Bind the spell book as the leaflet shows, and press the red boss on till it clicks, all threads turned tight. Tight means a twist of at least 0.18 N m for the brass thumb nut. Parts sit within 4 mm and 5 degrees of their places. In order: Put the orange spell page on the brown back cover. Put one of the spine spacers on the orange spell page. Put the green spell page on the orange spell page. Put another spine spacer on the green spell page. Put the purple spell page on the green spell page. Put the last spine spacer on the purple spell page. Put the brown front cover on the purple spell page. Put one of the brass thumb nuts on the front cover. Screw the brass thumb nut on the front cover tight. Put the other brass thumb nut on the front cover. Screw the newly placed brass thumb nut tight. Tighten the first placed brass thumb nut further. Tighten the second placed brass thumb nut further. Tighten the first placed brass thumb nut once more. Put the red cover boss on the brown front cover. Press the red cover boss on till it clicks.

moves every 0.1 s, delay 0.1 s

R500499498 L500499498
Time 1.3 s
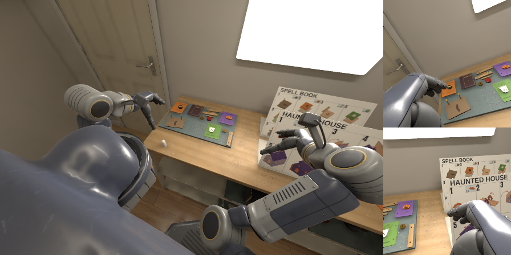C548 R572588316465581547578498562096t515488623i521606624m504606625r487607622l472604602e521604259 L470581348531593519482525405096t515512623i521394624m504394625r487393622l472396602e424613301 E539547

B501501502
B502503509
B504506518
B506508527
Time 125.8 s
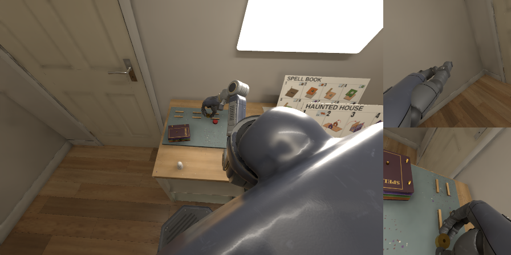C552 R528633381500600501418500557017t515528624i523561625m506559625r490543556l478542551e546624306 L380580223487593534591525466029t560399575i526360601m504350606r483359603l461380589e418611170 E459552

Lt494520512i490555528m500568517r502545519l502522513
Lt483534512i493579521m501599486r505587501l510562511
Lt471543503i497571507m502582459r506587463l515577482
Lt469539494i501542497m501540456r505555448l513556460
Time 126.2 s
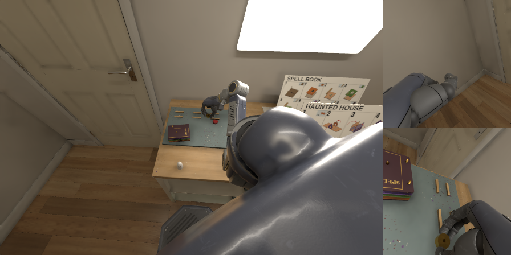C552 R528633381500600501418500557017t515528624i523561625m506559625r490543556l478542551e546624306 L380580223487593534591525466000t543429588i517435628m505447601r488444607l469439600e418611170 E459552

Lt480523493i500514497l509523463
Lt489513497
Lt496504498i500502500m501501495r500500494l501500494
R500498499500497501500 L499501508500503501500t498503499i500504499l500499496
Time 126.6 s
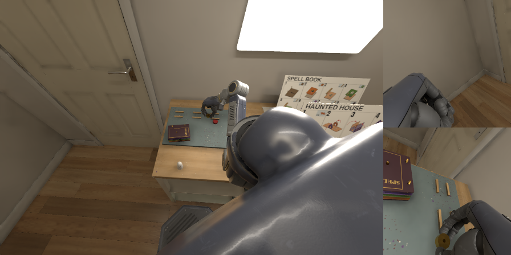C552 R528633381500600501418500557017t515528624i523561625m506559625r490543556l478542551e546624306 L380580223487593534591525466000t522454582i517449625m506456578r490460569l478462563e418611170 E459552

R497497498500493501500 L497502525499508503500i500503499
R494497497500489500500 L496505542499512505500t499501499m500500499
R491498496500484500500 L497509554500515507500
R491497496500482500500 L502513559500517508500e499513524
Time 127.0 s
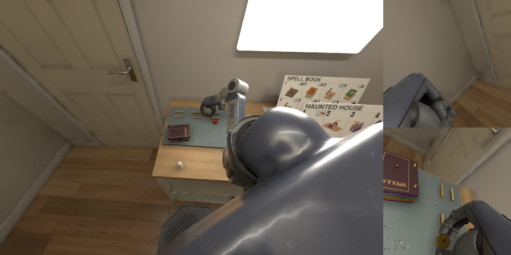C552 R525632380500600501410499543017t515528624i523561625m506559625r490543556l478542551e546622309 L379582240486593535582531451000t521456580i518454624m506457574r490460566l478461560e414614177 E459552

R490497495500482500500 L507515560501517508500e503514524
R489498494500482500500t500514497 L511517559502517508500e508516526
R489498494500482500500 L515519560502517507500e512517526
R489498494500482500500 L519520561503516507500e515515525
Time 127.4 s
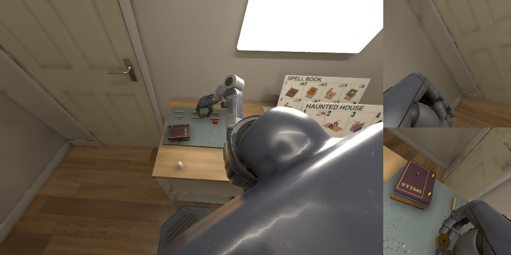C552 R520631378500600500401500517017t515528624i523561625m506559625r490543556l478542551e547620313 L383590267486591540563539433000t521456580i518454624m506457574r490460566l478461560e416619188 E459552

R489499494500482500500e504492510 L523522560504515507500e517515522
R489499494500482500500e508491511 L526522556504515506500
R489498494500482501500e509490511 L527521551503514505500
R488498494500482501500e509489512 L529521548504513505500
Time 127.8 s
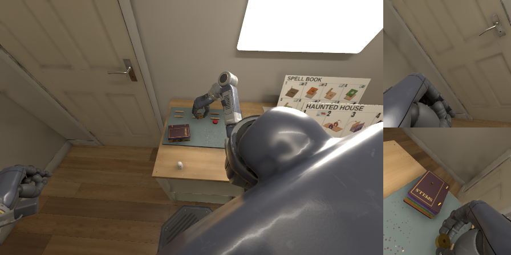C552 R515631376500600500401500489017t514528624i523561625m506559625r490543556l478542551e550616317 L395599292488588547543547423000t521456580i518454624m506457574r490460566l478461560e422624196 E459552

R488499494500482500500e508489513 L534523550505513505500
R489499494500482500500e507488513 L538524550505513504500
R488499494500482500500e506487513 L540524547504513504500
R488499494500482500500e505486513 L541524544504512504500
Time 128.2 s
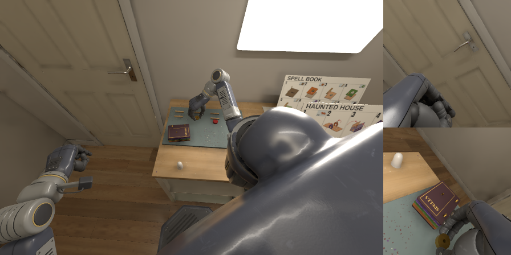C552 R509630374500600500408500462017t514528624i523561625m506559625r490543556l478542551e553611322 L411609313493584553524554419000t521456580i518454624m506457574r490460566l478461560e426627202 E459552

R488500494500482500500e503486514 L542524540505511503500
R488500494500482501500e502485514 L544523537505511502500
R488499494500482501500t502514496i499493498m500495498e501484514 L546523535505511502500
R488499494500482500500e499484515 L548524534505511502500
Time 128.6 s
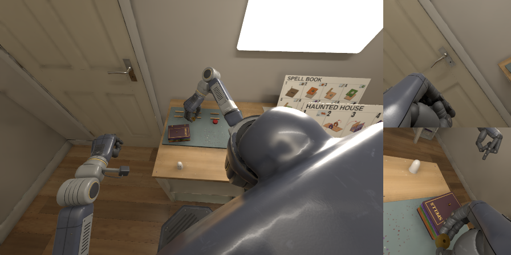C552 R504631372499600500422499438017t514528624i523561625m506559625r490543556l478542551e555605328 L431620330499581559507559420000t521456580i518454624m506457574r490460566l478461560e427627208 E459552

R488500494500482500500e498484515 L551525532505511502500
R489500494500482500500e497483515 L552524529505511502500
R489501494500482500500e495483514 L552523526505510501500
R489501494500482500500e493483514 L547520520504509500500
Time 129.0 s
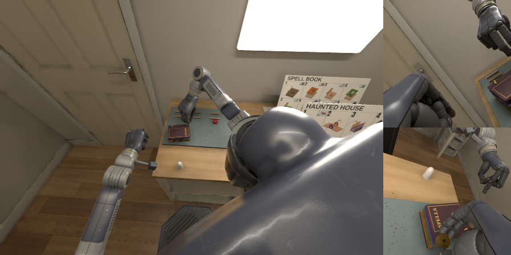C552 R499631370500600500442500419016t515529624i523562625m506560625r490543556l478542551e554597334 L455630343507577564493564424000t521456580i518454624m506457574r490460566l478461560e428627217 E459552

R489501494500482500500e491482514 L538517514504507500500
R490501494500484501500e491484512 L524511508503504500500
R493501495500487501500e492488509 L511505502501502500500
R496501497500492500500e495493505
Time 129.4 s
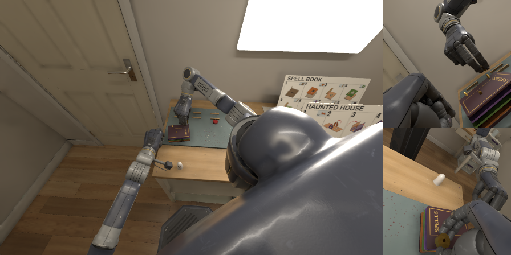C552 R495632368499600499463499407016t515529624i523562625m506560625r490543556l478542551e551591339 L467636347512575566487567427000t521456580i518454624m506457574r490460566l478461560e431627222 E459552

hold
hold
hold
L500499499
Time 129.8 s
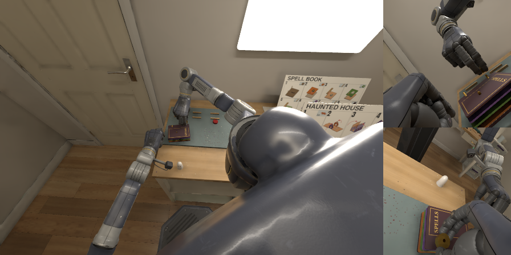C552 R494632368499600499466499406016t515529624i523562625m506560625r490543556l478542551e550590339 L467636347512574566487567427000t521456580i518454624m506457574r490460566l478461560e431627222 E459552

hold
R500499498
hold
R500499498
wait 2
R499500498501500500500 L498503500
R497501497e500496502 L497508501
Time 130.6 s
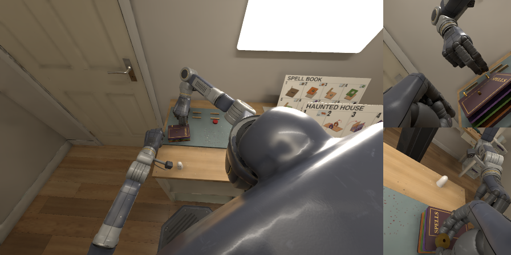C552 R494632368499600499466499406016t515529624i523562625m506560625r490543556l478542551e551590339 L467636348512574566487567427000t521456580i518454624m506457574r490460566l478461560e431627222 E459552

R498502497501500499500e501493503 L499510500
R499501498e501494503 L502510499
R500501499e501495502 L503509499
R500501499e501495502 L503506499
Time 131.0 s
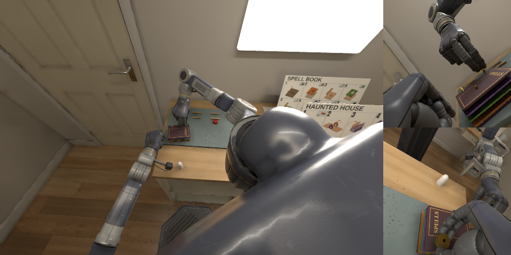C552 R494634367500600500466501406016t515529624i523562625m506560625r490543556l478542551e552588340 L467640348512574566487567427000t521456580i518454624m506457574r490460566l478461560e432627222 E459552

R500501499e501495502 L503503499
R500501498e501495502 L503501499
R500501499 L502500499
R500501499
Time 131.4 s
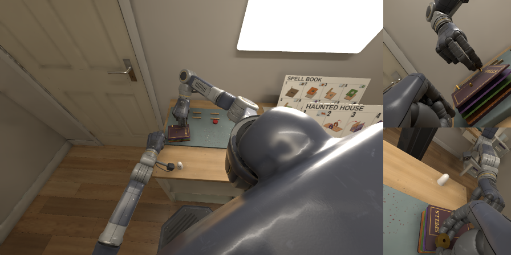C552 R494635367500600500466501406016t515529624i523562625m506560625r490543556l478542551e552587341 L468642348512574566487567427000t521456580i518454624m506457574r490460566l478461560e434628221 E459552

R500502498 L501499499
R500502498 L501499499
R500502499
R500502499
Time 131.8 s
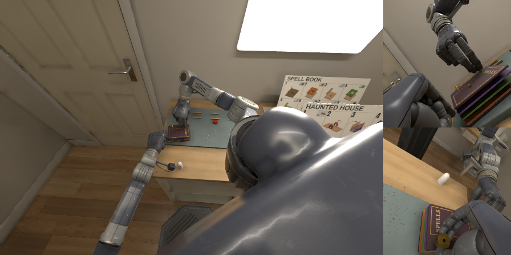C552 R494636367500600501466501406016t515529624i523562625m506560625r490543556l478542551e552587340 L468642348512575566487567427000t521456580i518454624m506457574r490460566l478461560e434628222 E459552

hold
hold
hold
hold
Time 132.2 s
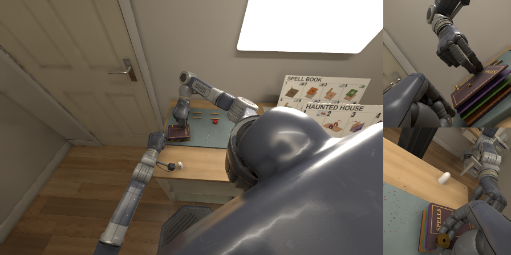C552 R494637367500600500466501406017t515529624i523562625m506560625r490543556l478542551e552587340 L468642348512574566487567427000t521456580i518454624m506457574r490460566l478461560e434628221 E459552

hold
hold
R500498498 L500498498
hold
hold
L500499498
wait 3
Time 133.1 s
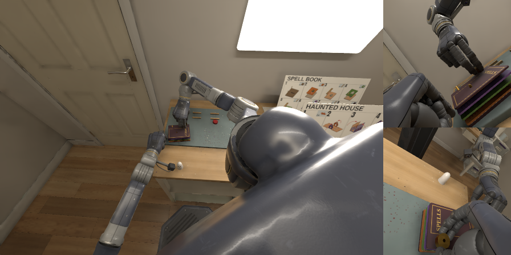C552 R494636367500600500466501406017t515529624i523562625m506560625r490543556l478542551e552587340 L468642348512574566487567427000t521456580i518454624m506457574r490460566l478461560e434628221 E459552

R500499499500503500500
R500499499500522500500
R500499498500543500500e531519479
R501498498500552500500
